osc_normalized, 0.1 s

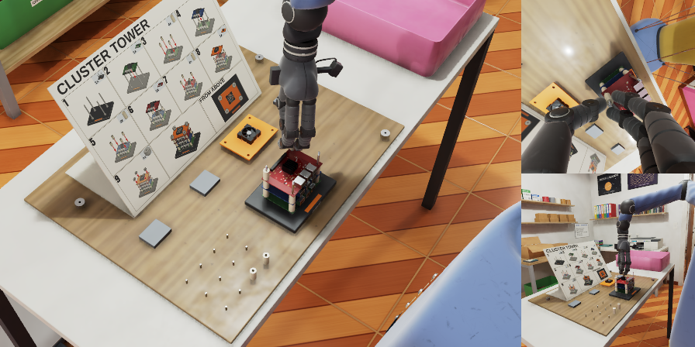R 594 -72 121, -15 19 -97, -91 34 21, 2, tips 0 -13 177, 15 15 179, -15 8 176. Camera -79 463 1088, 51 -35 -78, -57 -82 0

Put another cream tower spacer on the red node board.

[-0.005, 0.002, 0.078, 0.000, 0.000, 0.000, 0.86, 0.000, -0.026, 0.000, 0.000, 0.020, -0.003, 0.000, 0.023, 0.003]
